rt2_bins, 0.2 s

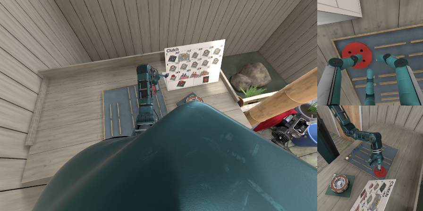R 399 -415 87, -1 0 -100, -20 98 0, 41, tips 0 -31 153, 24 14 153, -24 14 153. Base. Head -53 63. Camera 69 -50 776, 28 -36 -89, -79 -61 0

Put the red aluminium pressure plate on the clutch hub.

0 152 115 120 128 129 147 186 128 132 129 132 131 130 124 131 130 128 128 128 128 128
